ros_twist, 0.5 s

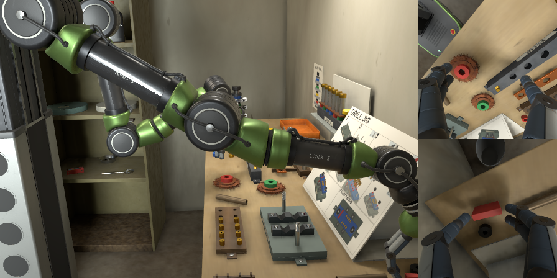R 790 -342 35, 0 0 -100, -94 34 0, 62, tips 0 -40 146, 12 39 147, -12 39 147. L 483 299 101, 0 0 -100, 77 64 0, 121, tips 0 70 145, 12 -69 147, -12 -69 147. Base. Camera 372 -987 531, 2 96 -29, 100 -3 -4

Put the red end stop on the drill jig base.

right_twist: {linear: {x: 0.000, y: 0.000, z: 0.000}, angular: {x: 0.00, y: 0.00, z: 0.00}}
right_gripper: {position: 0.036}
right_thumb: {thumb_x: 0.000, thumb_y: 0.016, thumb_z: 0.000}
right_index: {index_x: 0.000, index_y: -0.030, index_z: 0.000}
right_middle: {middle_x: 0.000, middle_y: 0.000, middle_z: 0.000}
left_twist: {linear: {x: 0.000, y: 0.000, z: 0.000}, angular: {x: 0.00, y: 0.00, z: 0.00}}
left_gripper: {position: 0.121}
left_thumb: {thumb_x: 0.000, thumb_y: 0.000, thumb_z: 0.000}
left_index: {index_x: 0.000, index_y: 0.000, index_z: 0.000}
left_middle: {middle_x: 0.000, middle_y: 0.000, middle_z: 0.000}
cmd_vel: {linear: {x: 0.000, y: 0.000}, angular: {z: 0.000}}
